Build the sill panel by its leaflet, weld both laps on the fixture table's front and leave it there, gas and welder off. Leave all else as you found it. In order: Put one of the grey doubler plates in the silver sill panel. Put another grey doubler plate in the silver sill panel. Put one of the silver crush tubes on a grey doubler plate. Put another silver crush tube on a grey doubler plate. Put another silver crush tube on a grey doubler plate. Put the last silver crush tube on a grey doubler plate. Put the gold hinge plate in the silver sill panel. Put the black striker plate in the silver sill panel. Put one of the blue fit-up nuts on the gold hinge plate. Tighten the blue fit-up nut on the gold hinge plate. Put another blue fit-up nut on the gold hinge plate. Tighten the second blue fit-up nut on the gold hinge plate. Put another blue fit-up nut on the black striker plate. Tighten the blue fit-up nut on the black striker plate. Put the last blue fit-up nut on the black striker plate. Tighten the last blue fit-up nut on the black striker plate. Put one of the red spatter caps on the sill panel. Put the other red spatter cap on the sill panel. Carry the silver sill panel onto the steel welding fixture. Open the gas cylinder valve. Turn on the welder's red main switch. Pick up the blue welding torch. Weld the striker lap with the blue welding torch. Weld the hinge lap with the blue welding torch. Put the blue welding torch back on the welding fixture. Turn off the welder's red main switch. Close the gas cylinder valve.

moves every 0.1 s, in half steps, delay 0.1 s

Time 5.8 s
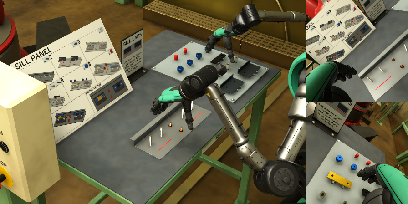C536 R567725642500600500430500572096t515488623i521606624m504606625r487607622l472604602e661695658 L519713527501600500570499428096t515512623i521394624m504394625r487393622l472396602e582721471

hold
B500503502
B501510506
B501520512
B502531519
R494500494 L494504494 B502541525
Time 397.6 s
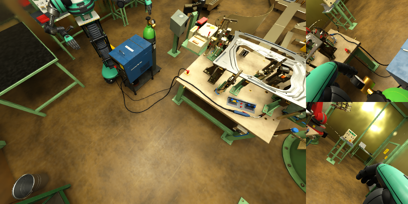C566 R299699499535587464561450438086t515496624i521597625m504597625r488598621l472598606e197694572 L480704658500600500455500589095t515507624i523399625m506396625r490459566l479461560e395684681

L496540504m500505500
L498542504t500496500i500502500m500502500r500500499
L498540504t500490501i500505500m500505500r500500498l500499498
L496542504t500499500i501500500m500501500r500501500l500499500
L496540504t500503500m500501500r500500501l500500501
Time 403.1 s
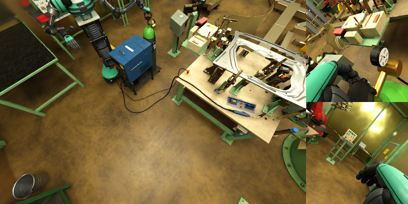C566 R299699499534587464561450438086t515496624i521597625m504597625r488598621l472598606e197694572 L480723660500600499403500475054t514487625i524419626m507419625r490457556l478458551e378706667

L498498500500418500500
L498498502500418500500
L498498502500422500500
L498498500502438502500
L496498500500456500500t505483498i499508499m499509498
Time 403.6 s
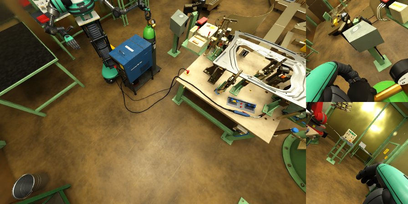C566 R299699499534587464561450438086t515496624i521597625m504597625r488598621l472598606e197694572 L480723660500600500440500420054t514488625i524419626m507419625r490457556l478458551e382699656

L496498500500476500500t502494500i500503500m500503500
Lt500501500i500499500m500499500
Lt500501500i500499500m500499500
L498498500t500502500i499498500m500499500
Lt500502500i500498500m500498500
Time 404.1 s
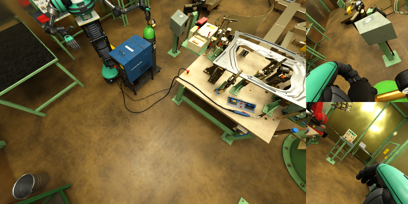C566 R299699499535587464561450438086t515496624i521597625m504597625r488598621l472598606e197694572 L479723660500600500452500412058t514490625i524417626m507416626r490457556l478458551e385695653

Lt500506500i500495500m500495500r500501501l500501501
Lt500510500i500490500m499490500r500500503
Lt501510500i500490500m499490500r500502506l501502505
Lr500501503l501501504
Lr500503504
Lr500502503l501501503
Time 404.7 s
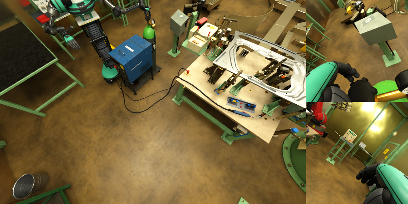C566 R299699499535587464561450438086t515496624i521597625m504597625r488598621l472598606e197694572 L479722660500600500452500412081t515501625i524405626m506405626r490459561l478460555e385695653

Lr500501503
Ll501501502
Lr500499502l500500502
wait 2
L500482500
L500462500t500498500i499502500m500502500
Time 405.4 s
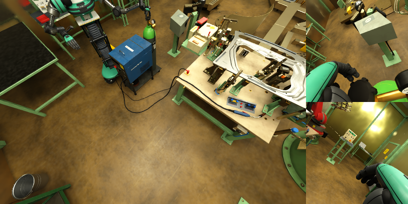C566 R299699499535587464561450438086t515496624i521597625m504597625r488598621l472598606e197694572 L479723660500600500452500412082t515502625i524405626m506404626r490460566l479461559e385695653

L500440500t500493500i499507500m500508500
L500432500t500489500i500511500m500511500
L500434502t500490500i500511500m500512500
L500444502t500490500i500511500m500512500
L500466500t500490500i500511500m500512500
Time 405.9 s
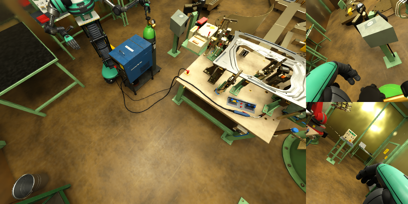C566 R299699499535587464561450438086t515496624i521597625m504597625r488598621l472598606e197694572 L479709660500600500452500412061t515492625i524416626m506416626r490460566l479461559e388691652

L500486500t500491500i500512500m500513500
Lt500491500i500512500m500511500
Lt500490500i500506500m500506500
Lt500499499i500503499m500502499
Lt500492498i500506498m500506498r500500499l500499499
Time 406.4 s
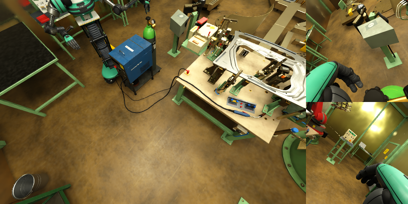C566 R299699499535587464561450438086t515496624i521597625m504597625r488598621l472598606e197694572 L479705660500600500452500412029t515478625i524433626m506433626r490460566l479461559e389690652

Lt500496500i500502500m500501500r501500500l500500501
L504494498502502498500t500494499i500502500m500502499r500500499l501500500
L511476495503508490500t501488497i499505499m500505498r500500497l501500498e501504510
L523450485506518477500t500499500i499500500m500499500r500500501l501500500e500508520
L531426472510530467500t499503502i500497501l500500501e501512528
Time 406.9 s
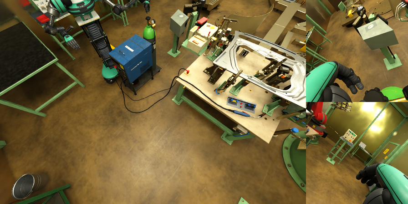C566 R299699499535587464561450438086t515496624i521597625m504597625r488598621l472598606e197694572 L480703660503600501450502413016t516468623i523438625m506438624r490460565l479461559e389690652

L530404446513542458500t499506502m500496502r500500502e500514532
L520388411517556452500e498518540
L499382367520572447500e495518547
L466392325524586447500e494518555
L422418285527598451500e492516559
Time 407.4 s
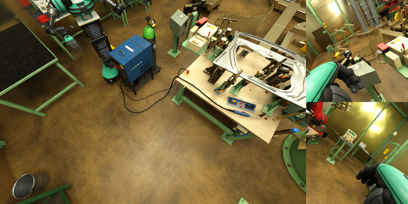C566 R299699499534587464561450438086t515496624i521597625m504597625r488598621l472598606e197694572 L487679643539592504427534441022t515471624i523435626m506435626r490460566l479461560e389693661

L369460261528608459500e493516561
L316506259527614469500e491514561
L272552278526616481500e491510561
L240584318523614491500e490506559
L228602367520606502500e492502557
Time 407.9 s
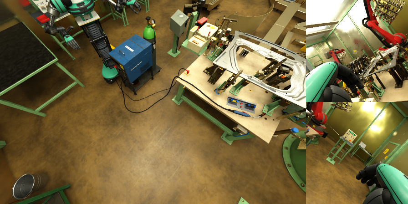C566 R299699499534587464561450438086t515496624i521597625m504597625r488598621l472598606e197694572 L452672586559577476427564525022t515471624i523435626m506435626r490460566l479461560e388696675

L235602417517594510500e492500551
L262590458516580516500e495496543
L307568487512564517500e496494535
L363548501508544515500e499494526
L424526504503524510500
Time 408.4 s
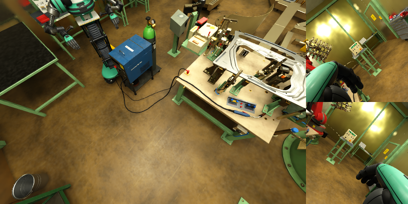C566 R298699499535587464561450438086t515496624i521597625m504597625r488598621l472598606e197694572 L390695566526585454464553577022t515471624i523435626m506435626r490460566l479461560e386696686

L470510503501510506500
L494500501500504502500
hold
hold
hold
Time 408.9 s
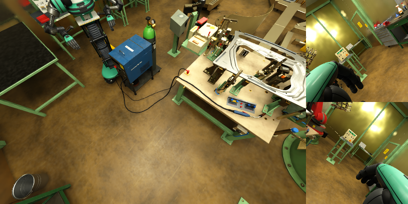C566 R299699499535587464561450438086t515496624i521597625m504597625r488598621l472598606e197694572 L380698567517587453470550581022t515471624i523435626m506435626r490460566l479461560e386696688

B500497503
B502491509
B504482518
L495500494 B506474528
B507465537
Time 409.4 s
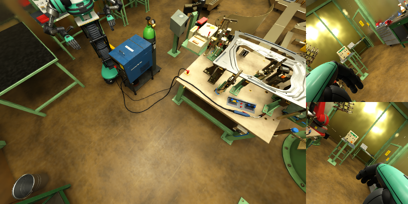C566 R301698497535587465563450441086t515496624i521597625m504597625r488598621l472598606e196694568 L380698568519586453467550580022t515471624i523435626m506435626r490460566l479461560e382696688

B509458544
B511451551
B512446557
B514441562
B515437566
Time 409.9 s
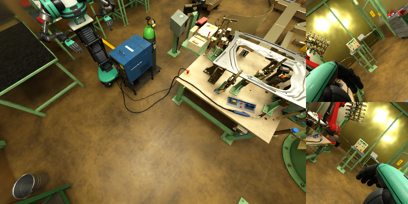C566 R309698485541587472572450452086t515496624i521597625m504597625r488598621l472598606e194694539 L375698567527586457454550573022t515471624i523435626m506435626r490460566l479461560e359696687

B516435569
B515435569
B516435568
B515436566
B514439564
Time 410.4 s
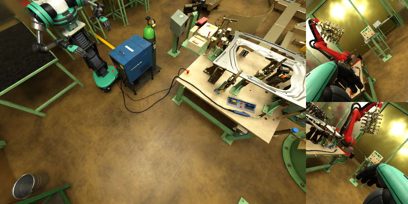C566 R323699469547587483582450470086t515496624i521597625m504597625r488598621l472598606e200694496 L368698565536586465438550561022t515471624i523435626m506435626r490460566l479461560e325696678

B513444559
B512449554
B510455547
B508462540
B506470531
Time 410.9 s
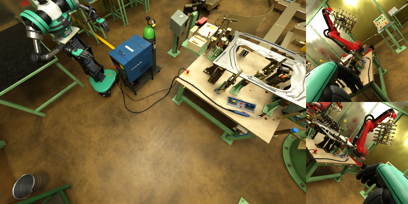C566 R339699459549587493586450487086t515496624i521597625m504597625r488598621l472598606e214694457 L364698562542587473427550547022t515471624i523435626m506435626r490460566l479461560e296696663

B504479522
B502488513
hold
B499495502
B497490502
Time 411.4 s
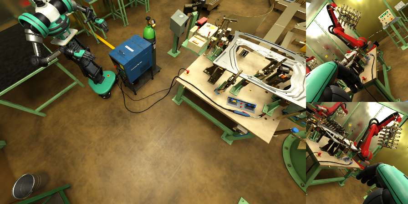C566 R343699458549587495586450491086t515496624i521597625m504597625r488598621l472598606e218694450 L363698562543587475425550544022t515471624i523435626m506435626r490460566l479461560e290696659

B495483505
B494478506
B492472509
B491467510
B489463512
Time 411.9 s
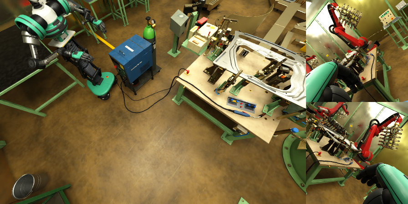C566 R339699452549587496587450493086t515496624i521597625m504597625r488598621l472598606e215694442 L357698556544587476424550542022t515471624i523435626m506435626r490460566l479461560e284696653

B489459513
B487455514
B487452515
B486450516
B486448517
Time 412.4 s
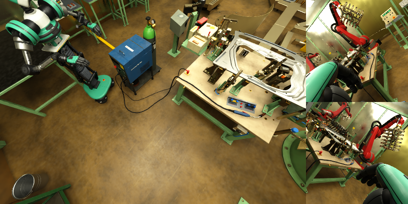C566 R332699438549587498587450497086t515496624i521597625m504597625r488598621l472598606e208694423 L345698543545587478422550538022t515471624i523435626m506435626r490460566l479461560e267696636

B486447516
B486448516
B486449516
B486450516
B487452515
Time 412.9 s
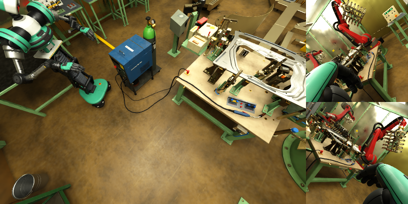C566 R324699420550587501587450502086t515496624i521597625m504597625r488598621l472598606e202694399 L331698526546587481420550534022t515471624i523435626m506435626r490460566l479461560e248696615

B488456514
B489460513
B490464511
B491468510
B493474508
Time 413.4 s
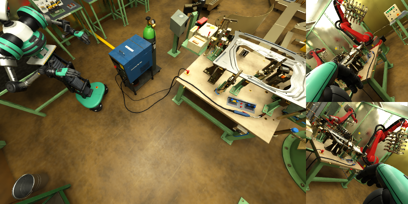C566 R319699406550587503587450506086t515496624i521597625m504597625r488598621l472598606e197694378 L320698512547587483419550530022t515471624i523435626m506435626r490460566l479461560e234696597

B495480507
B496486505
B497491503
hold
hold
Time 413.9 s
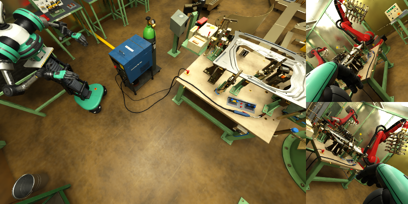C566 R317699401549587504586450508086t515496624i521597625m504597625r488598621l472598606e196694369 L317698506547587484418550529022t515471624i523435626m506435626r490460566l479461560e227696589

hold
hold
hold
hold
hold
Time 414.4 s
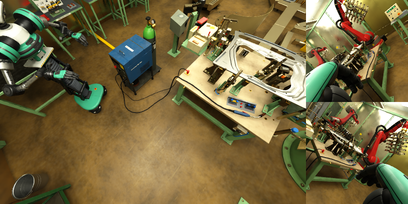C566 R317699401549587504587450508086t515496624i521597625m504597625r488598621l472598606e196694369 L317698507547587483418550529022t515471624i523435626m506435626r490460566l479461560e227696588

R500506500e500508500 L500506500e498512496
R500516502e500518502 L500516502e495524492
R500528502e500528502 L500528502e495538492
R500534500e500536500 L500534500e497544492
R500542498e500544500 L500542498e497552492
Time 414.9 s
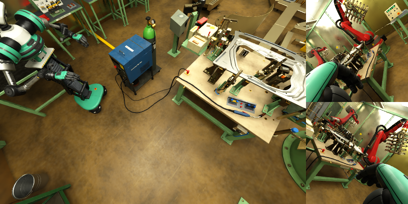C566 R317703401549587504586450508086t515496624i521597625m504597625r488598621l472598606e196697370 L317702507547587483418550529022t515471624i523435626m506435626r490460566l479461560e226700587

R500548498e500548502 L500548498e495556492
R500554500e498550502 L500552500e493556493
R500552502e498548502 L500550500e495554494
R500546500e500546500 L500546500e498552496
R500542500e502546500 L500542500e502550496
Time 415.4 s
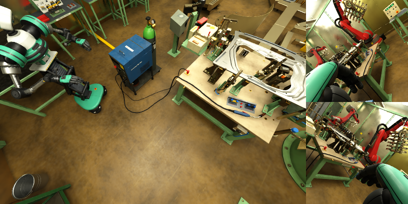C566 R317716401549587504587450508086t515496624i521597625m504597625r488598621l472598606e195709370 L317715507547587483418550529022t515471624i523435626m506435626r490460566l479461560e225713586

R500542500e502546500 L500542502e502550496
R500544500e502546500 L500546500e500552496
R500542500e502546498 L500544500e502550496
R500544500e502546498 L500544500e502550496
R500544500e504546498 L500542500e504550498
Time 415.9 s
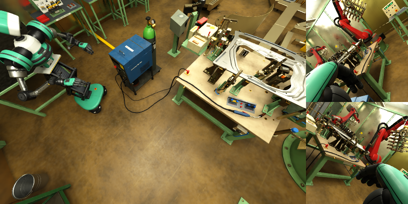C566 R317727401549587504587450508086t515496624i521597625m504597625r488598621l472598606e195720370 L317727507547587483418550529022t515471624i523435626m506435626r490460566l479461560e225726585

R500546500500500502500e502548498 L500546500500500502500e502552496
R500544500e504546498 L500544500e502550496
R500542500e502544498 L500544500e502548498
R500544500e500546498 L500546500e500550498
R500544500e502546498 L500546500e502550498
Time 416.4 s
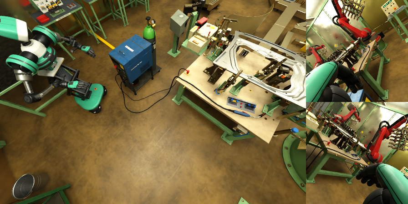C566 R317738401549587504587451508086t515496624i521597625m504597625r488598621l472598606e196732369 L317738507546587484418549529022t515471624i523435626m506435626r490460566l479461560e225739584

R500546500e502548498 L500544500e502550498
R500548500e500548498 L500546500e502552498
R500548500e500548498 L500548500e500554496
R500546500e502548498 L500548500e500554496
R500544500e502548498 L502544500e501556492
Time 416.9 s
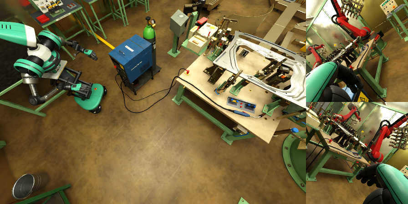C566 R317750401549587504587451508086t515496624i521597625m504597625r488598621l472598606e196744369 L317750507546587484418549529022t515471624i523435626m506435626r490460566l479461560e225752583

R500546500e502548500 L502546500e498564484
R500546500e502548500 L502550500500500502500e496566482
R500544500e502548498 L504560500500500504500e499560488
R500542500e502548498 L506566499500500504500e502554496
R500544500e502550498 L506574499501500506500e502552498
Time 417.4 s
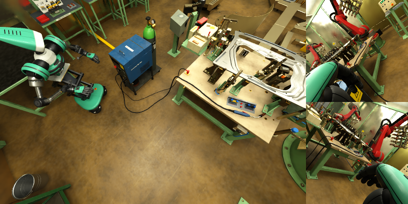C566 R317761401549587504587451508086t515496624i521597625m504597625r488598621l472598606e197756369 L318763507545588484417548529022t515471624i523435626m506435626r490460566l479461560e225767581

R500542500e502550500 L504574500501500506500e504552500
R500536500e504548498 L504564500501500506500e508550501
R500526500e506542497 L502548500501500506500e512544501
R500516500500500498500e504530498 L502532500e510530499
R498504500e500516500 L500518500e504514500
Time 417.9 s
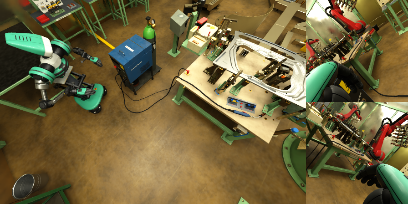C566 R317770401549587504587451508086t515496624i521597625m504597625r488598621l472598606e198768368 L318778507541590484415543529022t515471624i523435626m506435626r490460566l479461560e226779580

hold
hold
hold
hold
hold
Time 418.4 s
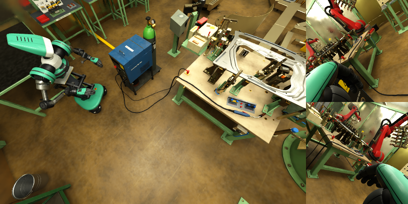C566 R317770401550587504586450508086t515496624i521597625m504597625r488598621l472598606e198770368 L318780507540590484415543529022t515471624i523435626m506435626r490460566l479461560e227781581

hold
L502508500502498502500
L506520501502496504500e506500497
L510538501507492505500e510498499
L514554502509490507500e516498498
L517570504513486509500e522500496
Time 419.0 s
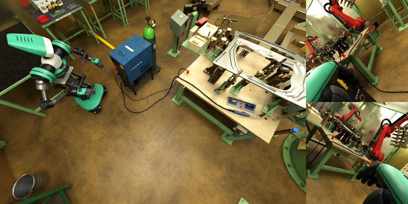C566 R317770401550587504586450508086t515496624i521597625m504597625r488598621l472598606e198770368 L319784507539591487413541528022t515471624i523435626m506435626r490460566l479461560e228781580

L519584506519482510500e528500495
L517594510523480508500e532496494
R500500500 L516602516529478505500e534496494
L511606523532478500500e536496494
L509600531538478494500e538492494
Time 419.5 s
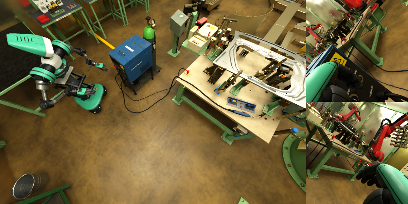C566 R317770401549587504586450508086t515496624i521597625m504597625r488598621l472598606e198770368 L323805510533594509407531520022t515471624i523435626m506435626r490460566l479461560e235781579

L508592539541480485500e538490496
L509580545542484477500e538488496
L507568547543490471500e536488498
L506552550543496467500e534486498
L506538550540500463500e532486500
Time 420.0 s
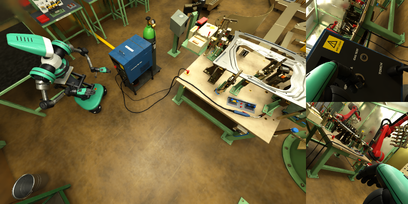C566 R317770401549587504586450508086t515496624i521597625m504597625r488598621l472598606e198770368 L326826521542579545409538517022t515471624i523435626m506435626r490460566l479461560e244778578

L505524546536506460500e528484501
L504514540532512460500e526484501
L504504534528516463500e522484502
L503502528525518467500e520486502
L500498520521518473500e516488502
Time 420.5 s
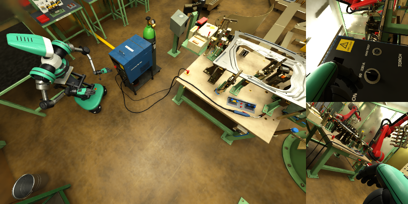C566 R317770401549587504586450508086t515496624i521597625m504597625r488598621l472598606e198770368 L328831532566544560428559537022t515472624i523435626m506435626r490460566l479461560e251775578

L500498516516516480500e512490503
L499498510510512485500e508494501
L499498506505506491500
L500498500502502496500
hold
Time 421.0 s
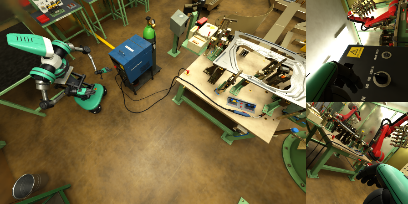C566 R317770401549587504586450508086t515496624i521597625m504597625r488598621l472598606e198770368 L329829536580524556444564552022t515472624i523435626m506435626r490460566l479461560e254772578

hold
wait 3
L498502500
hold
hold
hold
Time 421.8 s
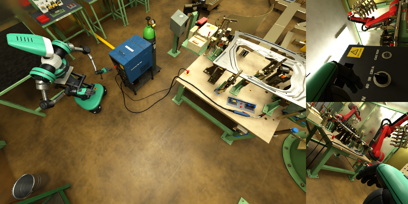C566 R317770401549587504586450508086t515496624i521597625m504597625r488598621l472598606e198770368 L329830536580524556444564552022t515472624i523435626m506435626r490460566l479461560e254773578

L507502511
L515506523
L519508530
L519510530500502500500
L519508530
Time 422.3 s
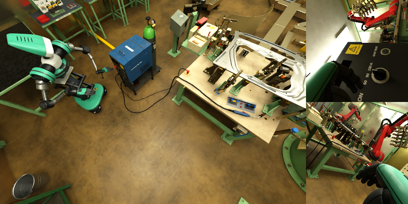C566 R317770401549587504586450508086t515496624i521597625m504597625r488598621l472598606e198770368 L332831540580524556444564552022t515472624i523435626m506435626r490460566l479461560e254772579

L517508530
L517508528
L517510530
L519510530
L517508526
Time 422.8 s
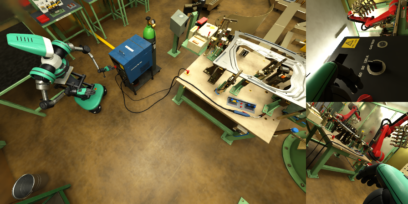C566 R317770401549587504586450508086t515496624i521597625m504597625r488598621l472598606e198770368 L337833548580523555445564553022t515472624i523435626m506435626r490460566l479461560e254771580

L510504517
hold
hold
Lt500497500i500503500m500503500
Lt500495500i500506500m500505500
Lt500495500m500506500
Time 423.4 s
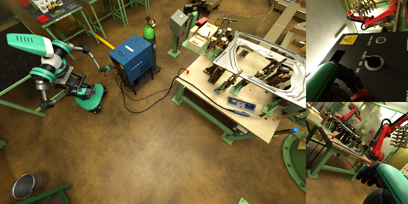C566 R317770401549587504586450508086t515496624i521597625m504597625r488598621l472598606e198770368 L338834550580523555445565553019t515470624i523436626m506436626r490460566l479461560e254771580

Lt500495500i500506500m500506500
Lt500496500i500506500m500506500
Lt500496500i500506500m500506500
Lt500498499i500503499m500502499
Lt501491497i499505498m500504497r500500498l500500499
Lt502484494i498507496m500507495r500500497l500500497
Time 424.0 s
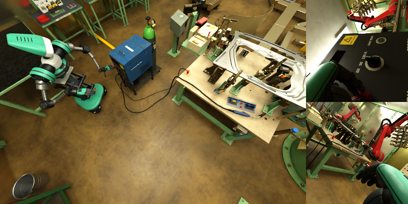C566 R317770401549587504586450508086t515496624i521597625m504597625r488598621l472598606e198770368 L338834550580523555445565553007t515465625i524444626m506443627r490460566l479461560e254771580

L500500500t502483494i498509496m499509495l501500497
Lm499509496r500500497
Lr500500497l501499497
Li498509497
Lr500500497l500500498
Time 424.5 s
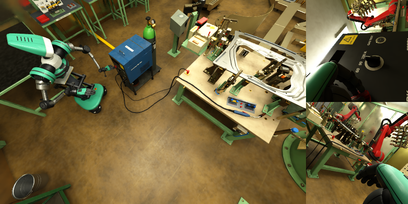C566 R317770401549587504586450508086t515496624i521597625m504597625r488598621l472598606e198770368 L338834551580523555445564553005t515464624i524444625m506443625r490460562l479461556e254771580

Lr500500497l500500498
hold
L500500500505500506500
L500498500511500513500r499499498l500499499
L500498500518500520500
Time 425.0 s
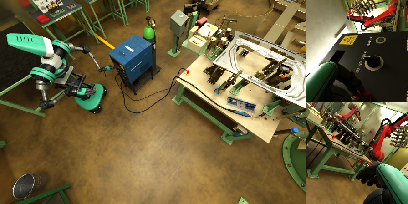C566 R317770401549587504586450508086t515496624i521597625m504597625r488598621l472598606e198770368 L339834550580524555444563553005t515464624i523444626m506444625r491460558l479460553e254771580

L500498498523500524500e506474519
L500498498525500525500r500498499l500499499
L500500498525500527500
L500500498525500529500t500483494i499510496m500506497
L500500498525500529500
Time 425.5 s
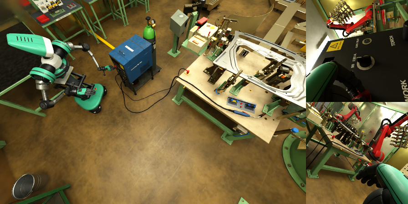C566 R317770401549587504586450508086t515496624i521597625m504597625r488598621l472598606e198770368 L339834550575528560434540563005t517464624i523443626m506445625r490458556l478458551e255765585

L500500498525500527500
L500500498527500527500
L500500498527502527500
L500498498525500527500
L500498500525500527500
